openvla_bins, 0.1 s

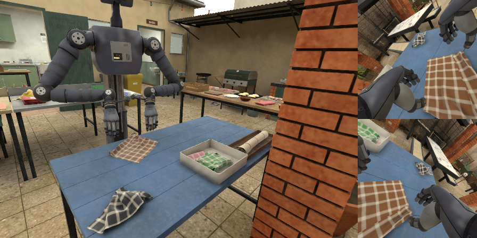R -348 77 997, -2 96 29, 39 28 -88, 42, tips 15 18 124, 21 75 125, 4 76 125, -13 76 122, -28 78 109. L -186 50 1092, -4 96 29, -22 -29 93, 42, tips 15 -18 124, 21 -76 125, 4 -76 125, -13 -76 121, -27 -78 109. Base. Camera 529, 4 -95 -32

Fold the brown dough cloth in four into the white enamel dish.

129 127 132 126 133 129 116 128 128 128 128 128 128 128 128 128 128 128 128 128 128 128 129 130 127 128 134 130 115 128 128 128 128 128 128 128 128 128 128 128 128 128 128 128 128 128 128
